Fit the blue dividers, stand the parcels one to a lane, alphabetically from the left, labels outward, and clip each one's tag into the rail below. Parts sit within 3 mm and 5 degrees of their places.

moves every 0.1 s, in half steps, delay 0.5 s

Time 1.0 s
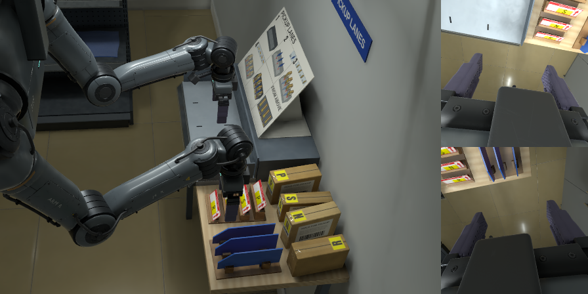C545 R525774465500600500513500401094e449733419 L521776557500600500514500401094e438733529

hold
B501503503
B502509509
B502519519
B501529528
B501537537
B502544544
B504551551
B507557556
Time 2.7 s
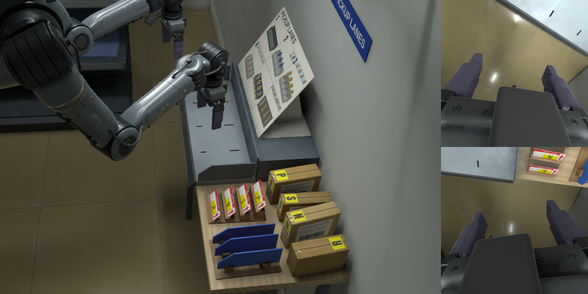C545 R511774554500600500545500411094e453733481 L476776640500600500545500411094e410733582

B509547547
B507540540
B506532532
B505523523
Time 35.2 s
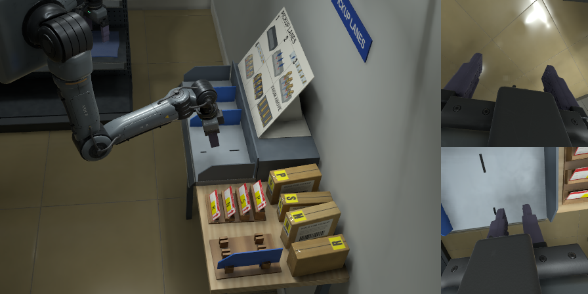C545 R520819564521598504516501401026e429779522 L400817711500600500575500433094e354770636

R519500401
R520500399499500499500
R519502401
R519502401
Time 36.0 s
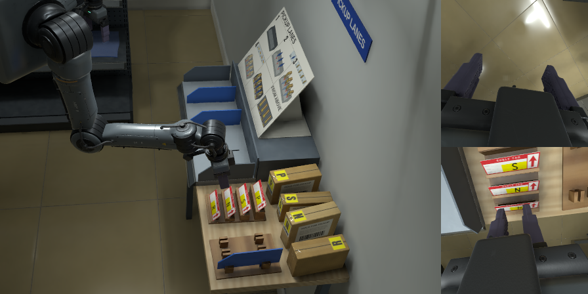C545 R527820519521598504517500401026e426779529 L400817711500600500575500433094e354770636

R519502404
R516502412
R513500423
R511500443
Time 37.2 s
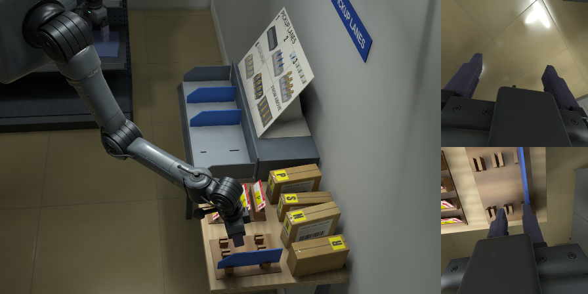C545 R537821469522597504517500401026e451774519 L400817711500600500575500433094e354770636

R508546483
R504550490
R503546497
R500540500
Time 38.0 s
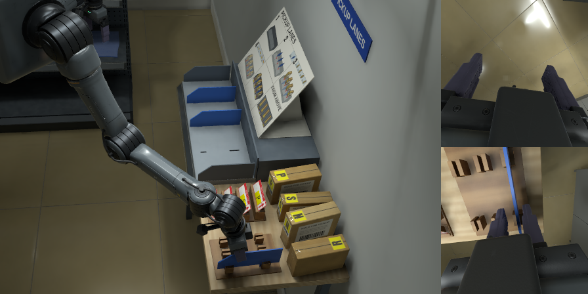C545 R539834465522597504517500401026e453772514 L400817711500600500575500433094e354770636

R500500500500500500474
hold
R500500500
hold
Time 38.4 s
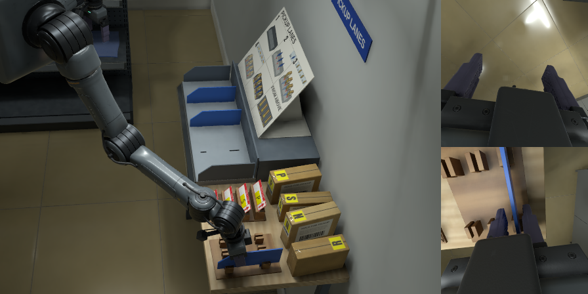C545 R539839465522597504517500401026e453772513 L400817711500600500575500433094e354770636

hold
hold
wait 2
R500478500
R500454500
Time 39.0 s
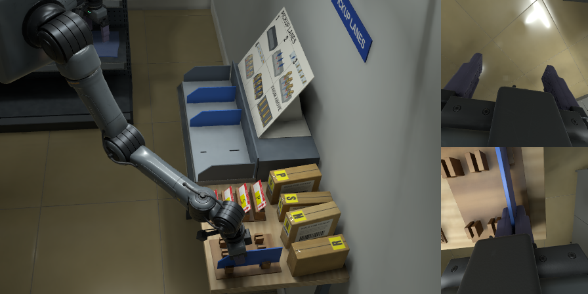C545 R539839465522597504517500401008e453772513 L400817711500600500575500433094e354770636

R500428500
R497412506
R493406521
R489414543
R484442571
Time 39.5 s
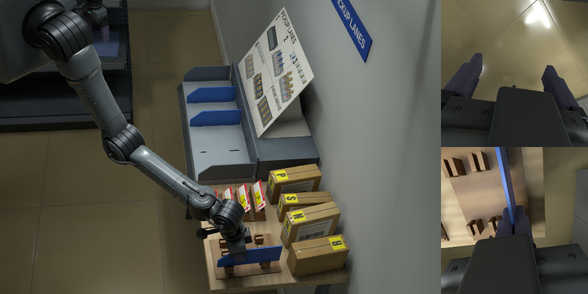C545 R539836465522597504517500401008e453772513 L400817711500600500575500433094e354770636

R480470592500502500500
R479488605
R480498606
R480500603
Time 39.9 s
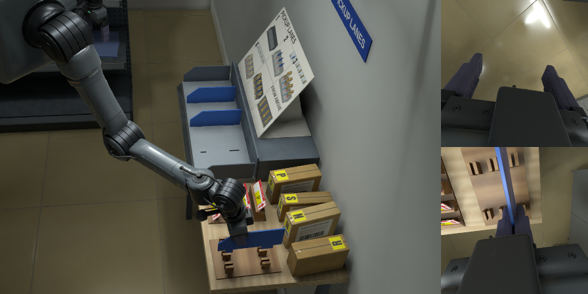C545 R538817468523597504517500401008e453773517 L400817710500600500575500433094e354770636

R480500603
R481500605
R481502605501502501500
R481500605
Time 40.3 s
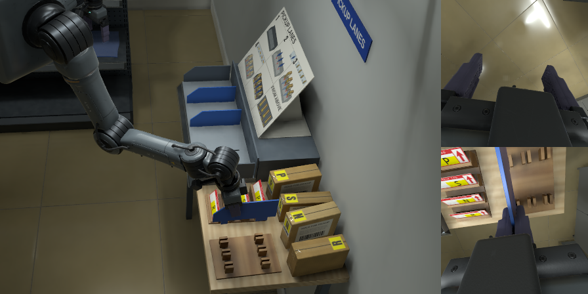C545 R534810489523597503516499401008e445776526 L400817711500600500575500433094e354770636

R480500603
R481500605
R481500605
R483500603501500499500
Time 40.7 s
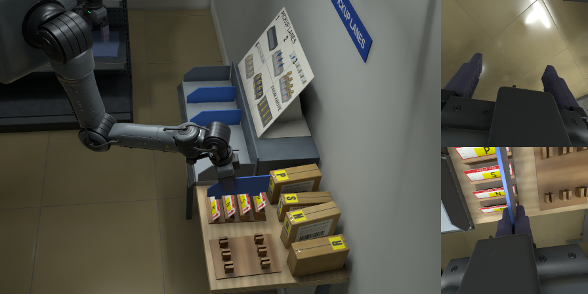C545 R529810512522597503515499401008e433778530 L400817711500600500575500433094e354770636

R481500602
R480498603
R481500605501502501500
R483502603
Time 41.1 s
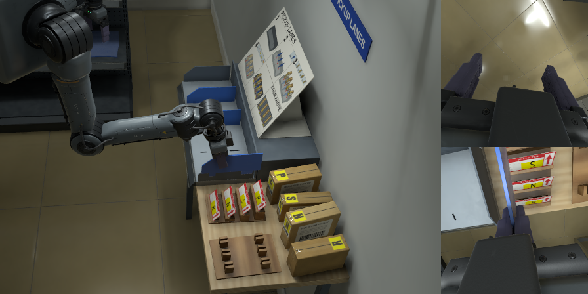C545 R525811535522598502515499401008e426779527 L400817711500600500575500433094e354770636

R486508601
R490534585
R495564565
R502578535501500499500
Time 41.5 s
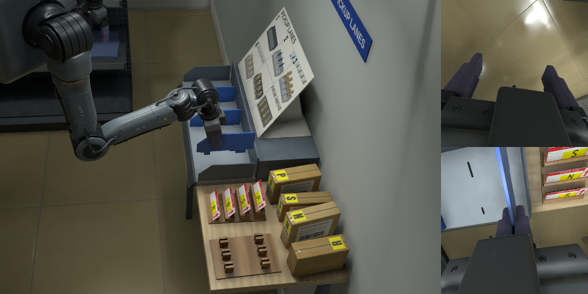C545 R520810558522597502514499401008e427779521 L400817711500600500575500433094e354770636

R506580511
R506564500
R504542499
R504522499
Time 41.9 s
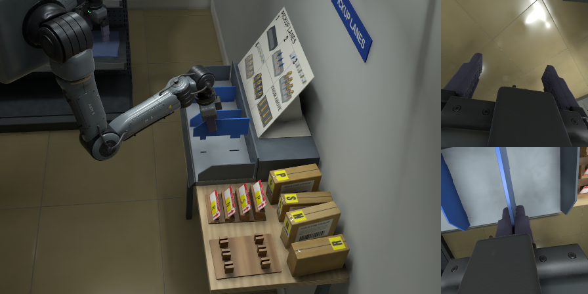C545 R517816579522598502513499401008e435778522 L400817711500600500575500433094e353770636

hold
hold
hold
R500500500
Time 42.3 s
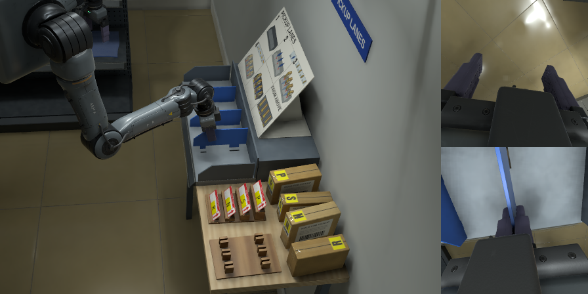C545 R518831582522597503513500401008e436778523 L400817711500600500575500433094e354770636

R500504500
R501508501
R501510501
R500510500
R500510500
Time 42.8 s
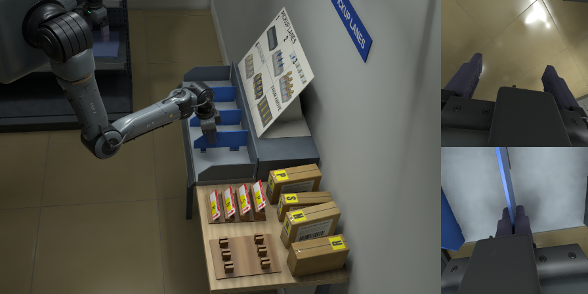C545 R518833582522597503513500401008e436778523 L400817711500600500575500433094e354770636

R500510500
R500510500
R500510500
R500510500
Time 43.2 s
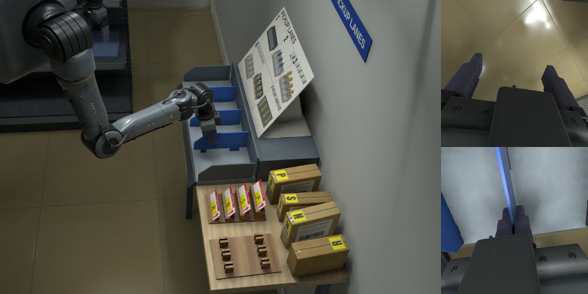C545 R519835582522597503513500401008e436778524 L400817711500600500575500433094e354770636

R500508500
R501506501
hold
hold
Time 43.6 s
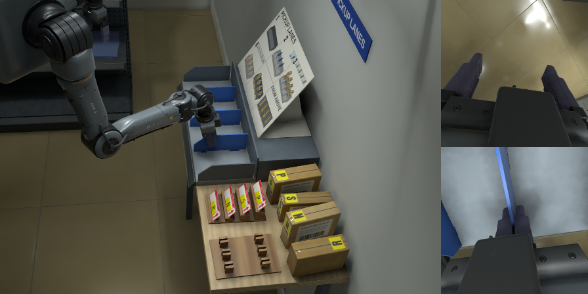C545 R519837582522597503513500401008e436778524 L400817711500600500575500433094e354770636

R500500500
hold
hold
hold
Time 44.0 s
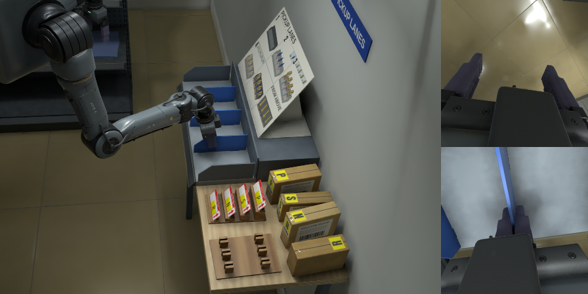C545 R519838582522597503513500401008e436778524 L400817710500600500575500433094e354770636

R499500501500500500522
hold
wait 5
R499486499
R493466499
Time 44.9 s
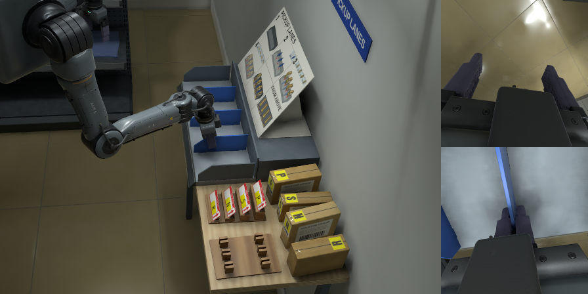C545 R519838582522597503513500401017e436778524 L400817711500600500575500433094e354770636

R489444497
R489426494500498500539
R500428472501496499500
R513442443503492494500
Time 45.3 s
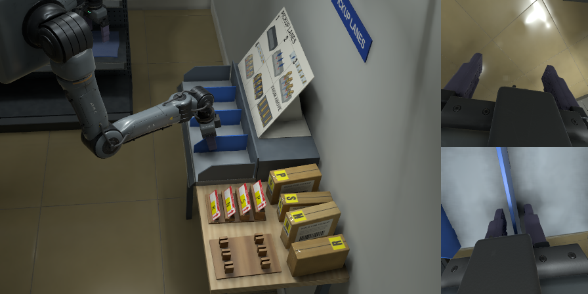C545 R519838582522597503513500401030e436778524 L400817711500600500575500433094e354770636

R525462423503490491500
R534478413503488489500
R540486410503488489500
R543488410503490489500
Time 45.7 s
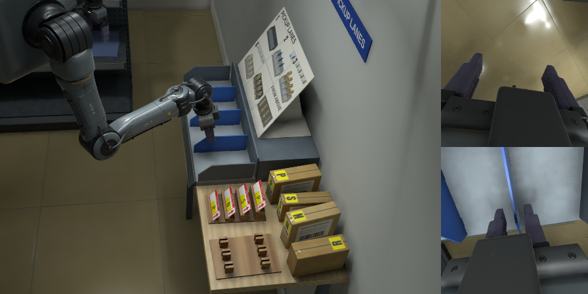C545 R517826581523597503514500401030e435778522 L400817711500600500575500433094e354770636

R547488412501492490500
R551492413501492493500
R556494414501494493500
R557494419501496493500
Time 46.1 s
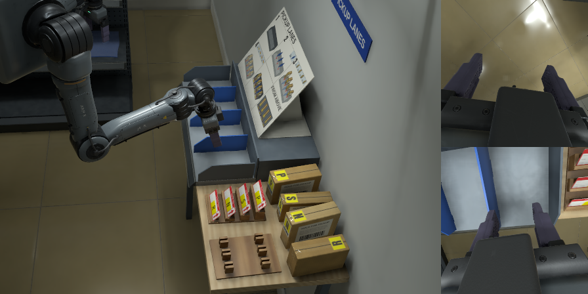C545 R522817566528596508521501402061e426779521 L400817711500600500575500433094e354770636

R561494417500498494500
R564496420500500494500
R566498421499500496500
R566498421499500496500
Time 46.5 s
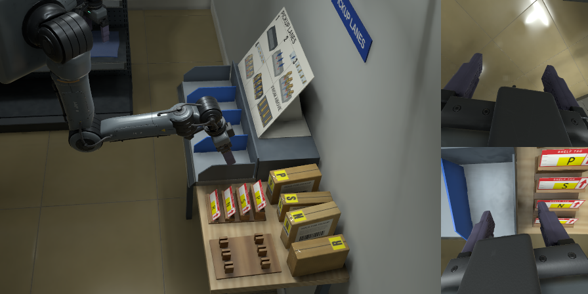C545 R532815546534593512529502404069e425779532 L400817711500600500575500433094e354770636

R567498423
R566498424500500497500
R566498424501500496500
R564498423500502494500
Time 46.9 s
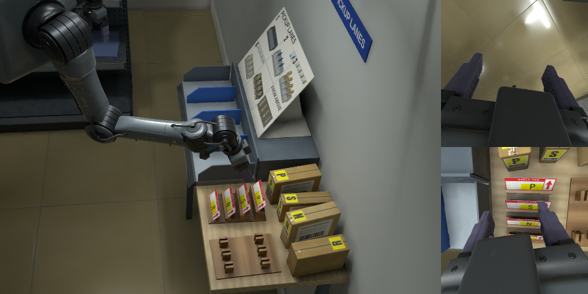C545 R545814528538591514531502405069e437777538 L400817711500600500575500433094e354770636

R560498430
R552498439
R540498453500500497500
R529500467
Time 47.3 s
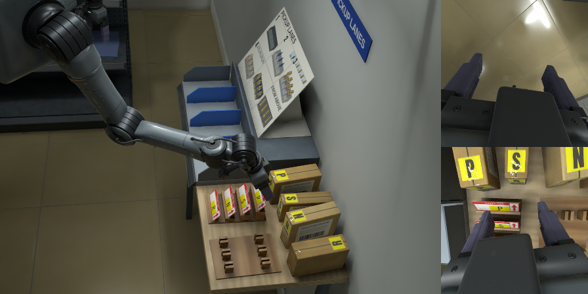C545 R560814511540591514532501405069e454772532 L400817711500600500575500433094e354770636

R514502483
hold
hold
hold
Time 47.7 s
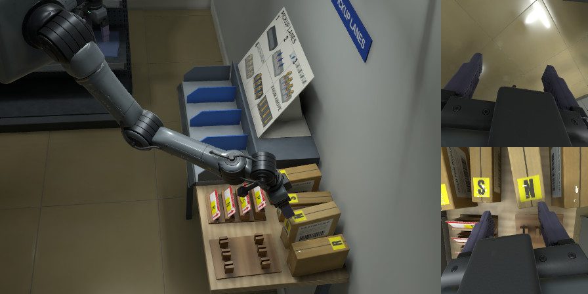C545 R573814495542590514531500405069e467766521 L400817711500600500575500433094e354770636

R514512505
R528524511
R536534512500498500500
R536542512
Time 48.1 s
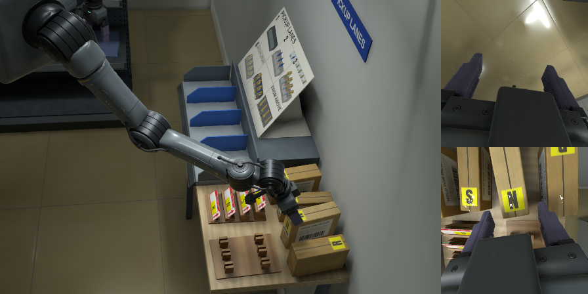C545 R577814490543589514531500405069e471763517 L400817711500600500575500433094e354770636

R530544510
R523540508
R516536504
R511528503
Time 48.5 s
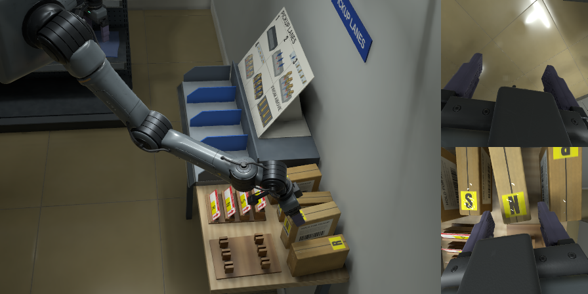C545 R580816492543589514531500405069e473761515 L400817711500600500575500433094e354770636

R506516503
R501504501
hold
R500500500500500500460
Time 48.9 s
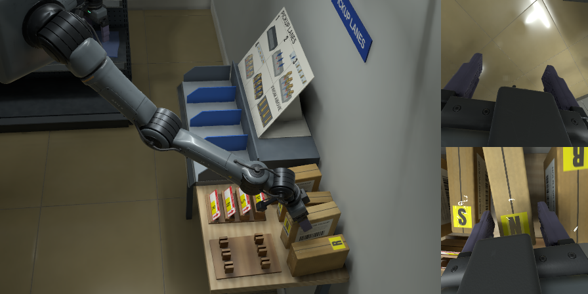C545 R587826494543589515532500405069e480754511 L400817711500600500575500433094e354770636

R500500500500500500460
R500500500500500500460
R500500500500500500460
R500500500500500500490
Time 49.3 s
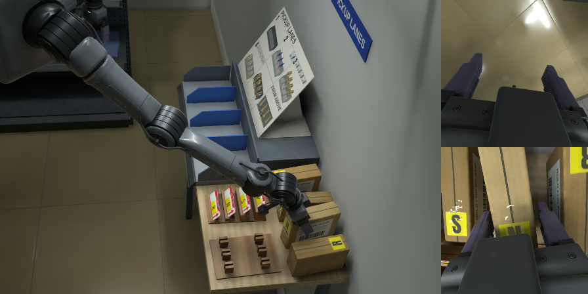C545 R589830495543589515532500405069e483751509 L400817711500600500575500433094e354770636

R500500500500500500490
R500500500500500500490
hold
hold
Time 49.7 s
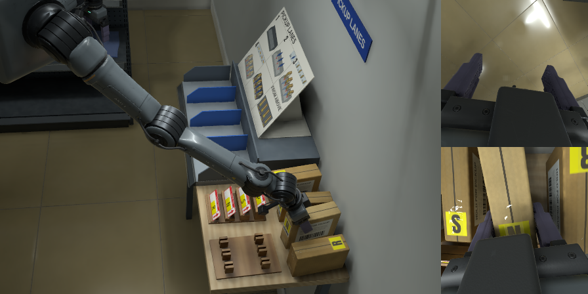C545 R589830495543589515532500405054e483751509 L400817711500600500575500433094e354770636

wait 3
R500478500
R497454500
R496426499
R494406497
R493396499
R489396503
R469412517501502499500
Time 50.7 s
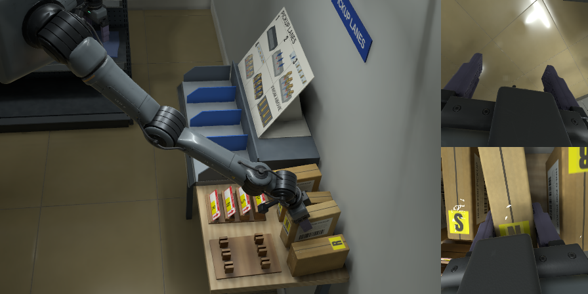C545 R588827495542589515532500405053e482752510 L400817711500600500575500433094e354770636

R448434536501506499500
R429464553501506499500
R420488562500506500500
R419498563500508500500
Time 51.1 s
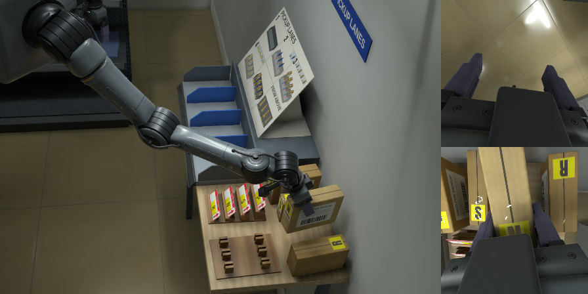C545 R586807495542589514532500405053e478757514 L400817711500600500575500433094e354770636

R419498563501508499500
R417498565501508499500
R417500565500508500500
R417500565500508500500
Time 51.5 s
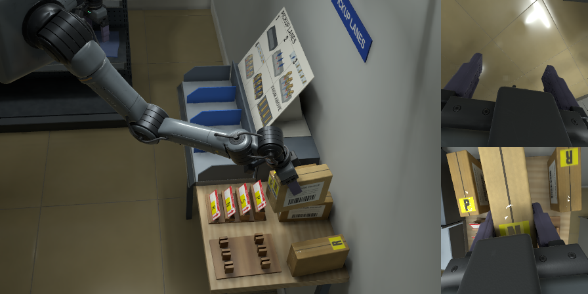C545 R573795503543589513528500404053e470764526 L400817711500600500575500433094e354770636

R419498566500508500500
R423498570501506499500
R429500576501506499500
R440498584
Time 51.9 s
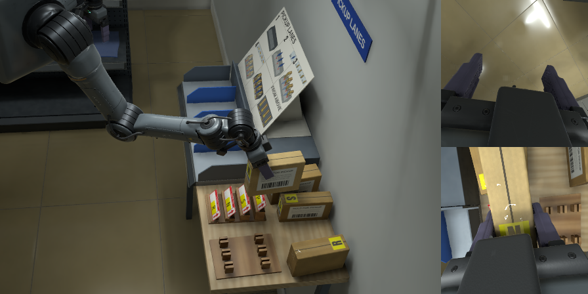C545 R555795517544589510522500402053e452773536 L400817711500600500575500433094e354770636

R452498590501502499500
R464498599501502499500
R473498605
R479498605
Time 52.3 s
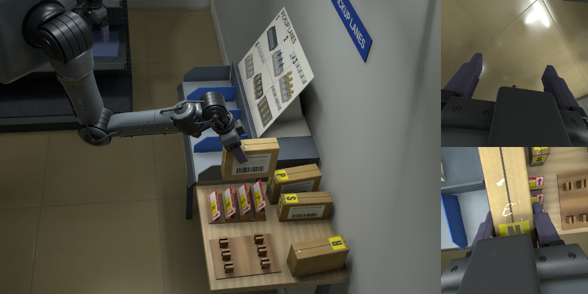C545 R537795532545589507516500401053e431778535 L400817711500600500575500433094e354770636

R480500606
R482500608
R484498605
R484496605
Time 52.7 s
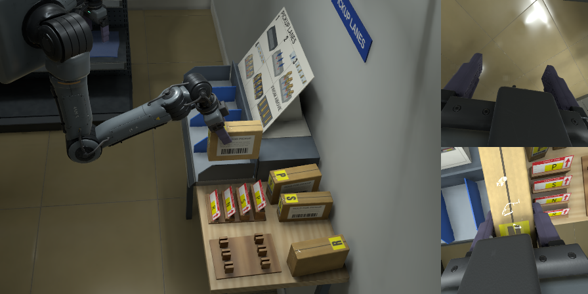C545 R527795553545589506513500401053e424779519 L400817711500600500575500433094e354770636

R481498605
R481498605
R483498603
R486498603
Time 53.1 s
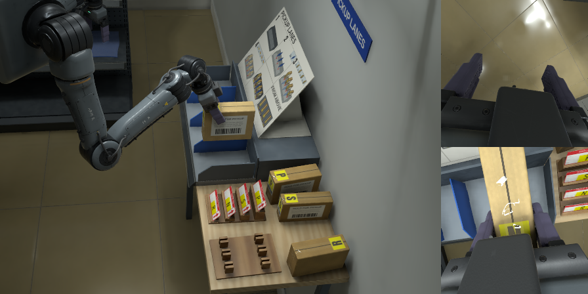C545 R522795576545589506513500401053e437777511 L400817711500600500575500433094e354770636

R484496605
R483496603
R483496603
R483498603
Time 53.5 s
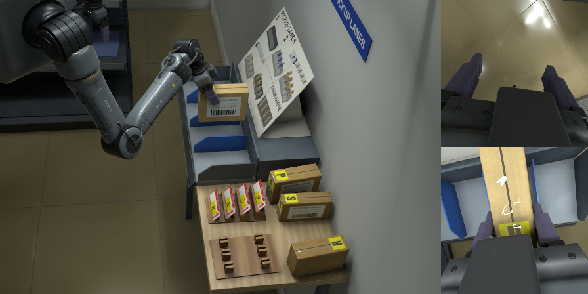C545 R518795599545589506513500401053e452773518 L400817711500600500575500433094e353770636

R481498605
R481496605
R483496603
R484500602
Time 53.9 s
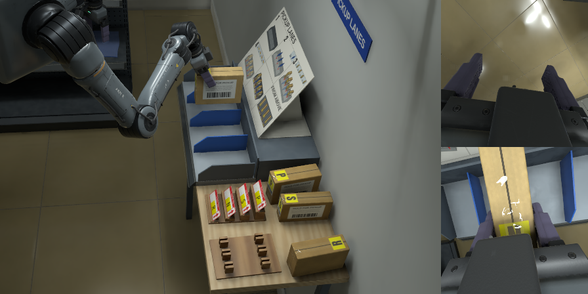C545 R515795622545589506513500401053e461769534 L400817711500600500575500433094e353770636

R484512596
R490544574
R496574547
R502588521
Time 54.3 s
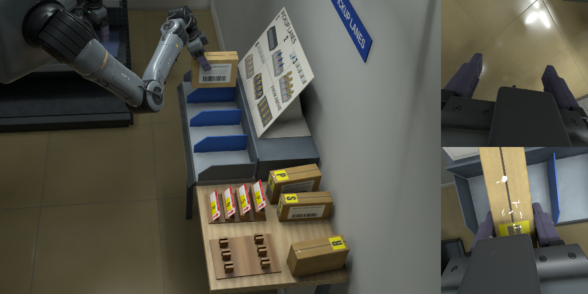C545 R511795645545589506513500401053e464762553 L400817711500600500575500433094e353770636

R504584507
R503566500
R501548499
R500534500
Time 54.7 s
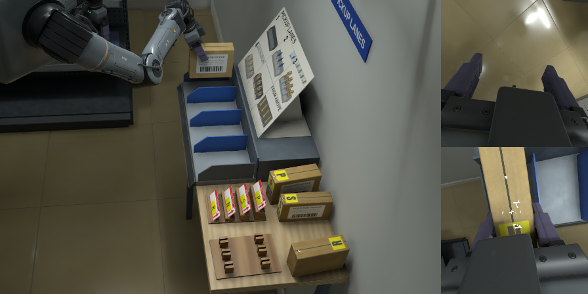C545 R508803664545589506514500401053e462752572 L400817711500600500575500433094e353770636

R501524499
R500510500
hold
R500500500
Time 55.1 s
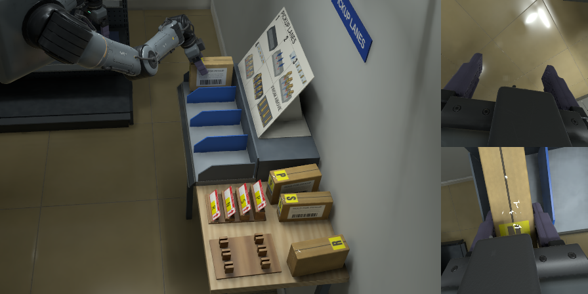C545 R509819666545589506514500401053e458749578 L400817710500600500575500433094e354770636

hold
R500502500500500500522
hold
hold
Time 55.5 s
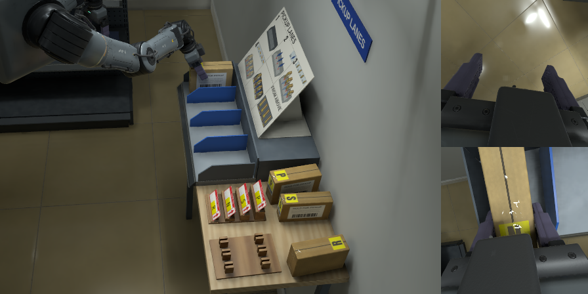C545 R509824666545589506514500401053e457748580 L400817711500600500575500433094e354770636

hold
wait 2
R500498500
R497480500
R493458499
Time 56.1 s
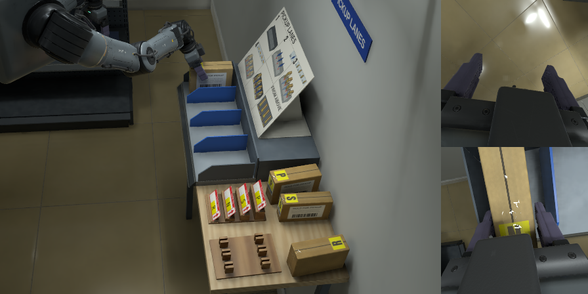C545 R509824666545589506514500401067e456748580 L400817711500600500575500433094e354770636

R489436497
R487426490500500500496
R495434465
R508456432
R516480409497498500500
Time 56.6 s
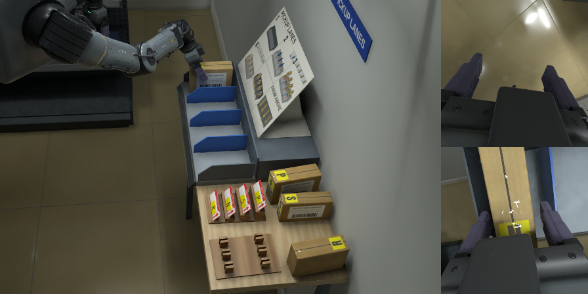C545 R509822666545589506514500401075e457749579 L400817711500600500575500433094e354770636

R520494402499496499500
R521502401500496500500
R521502401
R523502402500498500500
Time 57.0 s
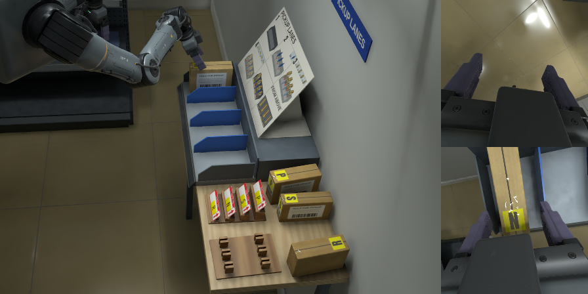C545 R506807662545589507514501401075e460754570 L400817711500600500575500433094e354770636

R523502402499496499500
R521502401
R521500401499498501500
R523500402499498501500
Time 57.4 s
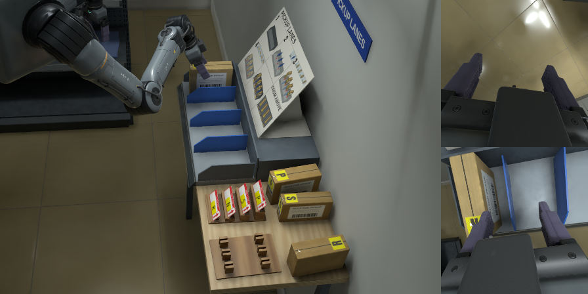C545 R510804641545589508517501401071e463764550 L400817711500600500575500433094e354770636

R521502404499498499500
R521500404499498499500
R521500404500496500500
R521500404
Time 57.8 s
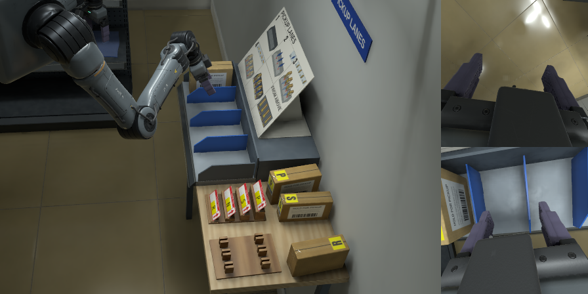C545 R515804619545589509519500402071e460770531 L400817711500600500575500433094e354770636

R521500404500498500500
R523500402500498500500
R524500404499498499500
R530502406499498499500
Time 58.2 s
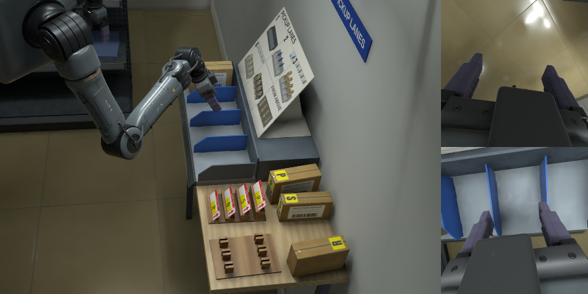C545 R520804597545589509521500402071e450774516 L400817711500600500575500433094e354770636

R538504406499498499500e472506546
R548508413500498500500e499502550
R557510419e520498545
R567514428
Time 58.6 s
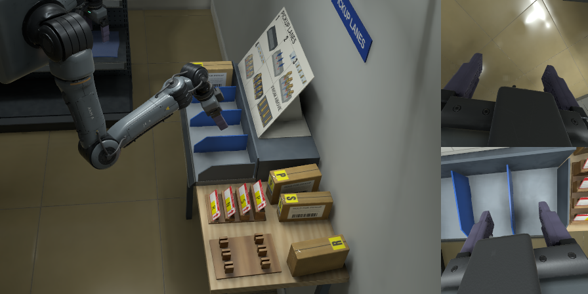C545 R525804575544589511523501403071e434777513 L400817711500600500575500433094e354770636

R576516437499498499500
R586516447
R589518458
R582520468499502501500
